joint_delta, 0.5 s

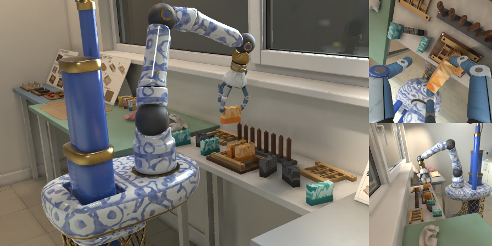R joints -49 20 -59 106 35 75 70, 445 81 221, -9 31 -95, -6 -95 -31, 86, tips 0 -50 146, 45 25 147, -45 25 147. Torso joints 457. Base. Camera -615 -1195 627, 53 80 -27, 82 -57 -5

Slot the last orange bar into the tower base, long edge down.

R549613569560615404395485t500500500i487498499m512499499 B500500500
